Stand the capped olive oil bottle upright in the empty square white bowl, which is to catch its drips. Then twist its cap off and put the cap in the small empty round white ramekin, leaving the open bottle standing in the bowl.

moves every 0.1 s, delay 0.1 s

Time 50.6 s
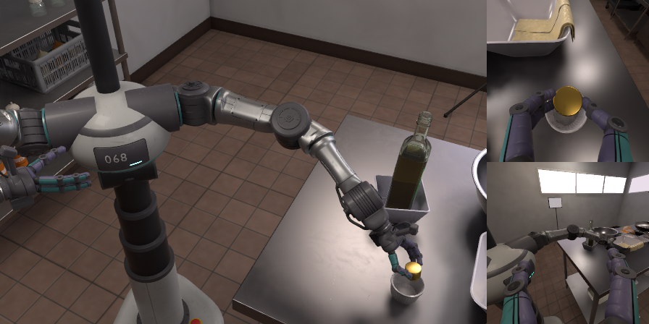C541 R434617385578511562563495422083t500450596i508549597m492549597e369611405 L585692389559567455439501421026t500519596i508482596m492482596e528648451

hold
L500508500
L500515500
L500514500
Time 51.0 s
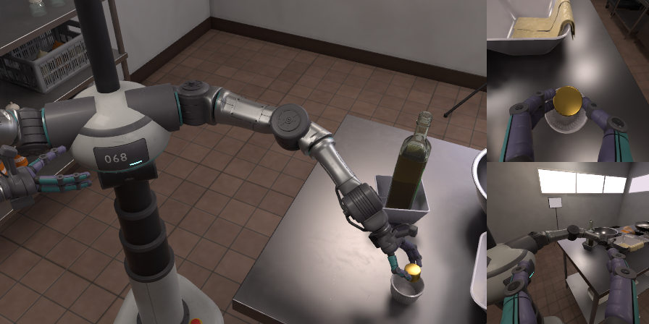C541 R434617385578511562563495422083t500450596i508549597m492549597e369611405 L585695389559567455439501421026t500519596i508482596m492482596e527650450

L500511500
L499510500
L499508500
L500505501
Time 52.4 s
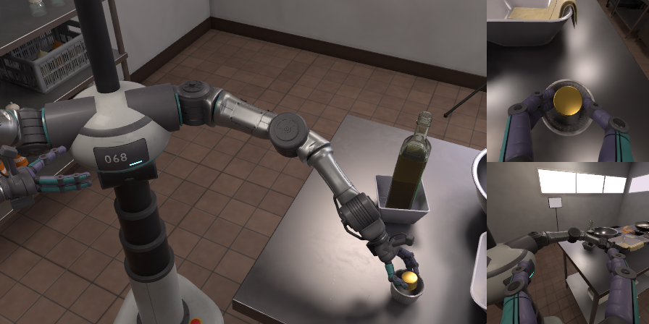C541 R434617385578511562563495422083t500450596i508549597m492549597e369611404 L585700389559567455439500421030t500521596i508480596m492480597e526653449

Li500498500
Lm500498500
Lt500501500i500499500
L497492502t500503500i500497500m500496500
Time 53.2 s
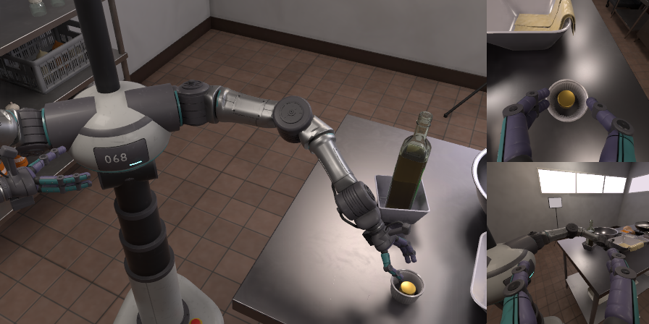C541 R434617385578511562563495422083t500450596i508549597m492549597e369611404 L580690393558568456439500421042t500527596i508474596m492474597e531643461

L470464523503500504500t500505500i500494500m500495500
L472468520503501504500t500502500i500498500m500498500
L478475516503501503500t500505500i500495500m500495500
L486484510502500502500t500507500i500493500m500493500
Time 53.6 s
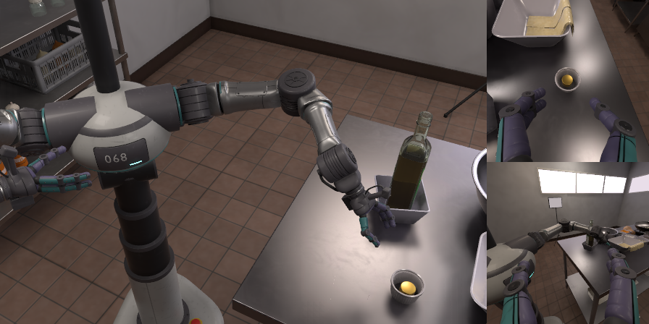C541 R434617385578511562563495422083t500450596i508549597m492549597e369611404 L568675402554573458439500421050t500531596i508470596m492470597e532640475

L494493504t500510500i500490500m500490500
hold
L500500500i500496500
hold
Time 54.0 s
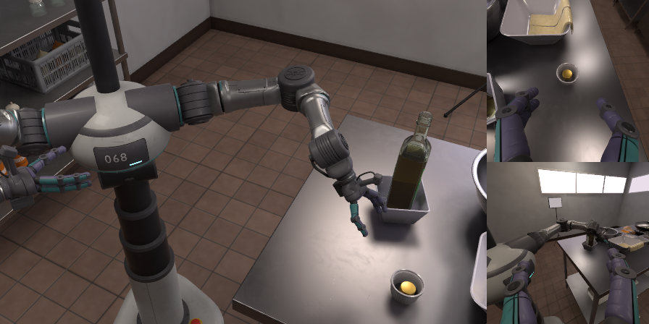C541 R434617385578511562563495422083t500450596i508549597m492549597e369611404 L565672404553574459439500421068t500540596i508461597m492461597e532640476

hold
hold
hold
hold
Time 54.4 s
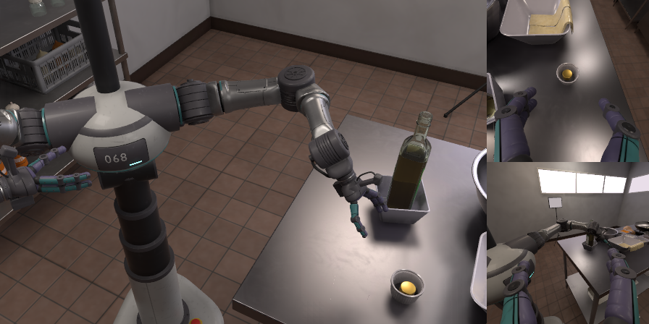C541 R434617385578511562563495422083t500450596i508549597m492549597e369611404 L566672404553574459439500421070t500541596i508460597m492460597e532640476

hold
hold
hold
hold
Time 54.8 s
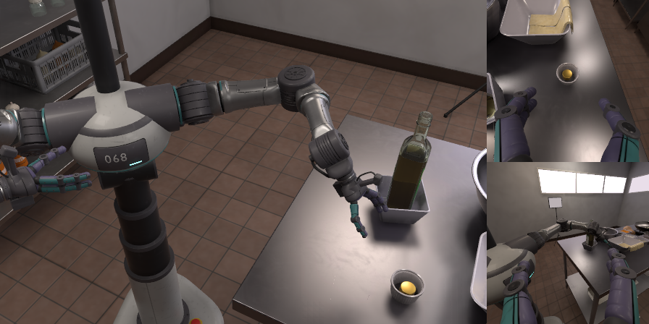C541 R434617385578511562563495422083t500450596i508549597m492549597e369611404 L566672404553574459439500421070t500541596i508460597m492460597e532640476

done
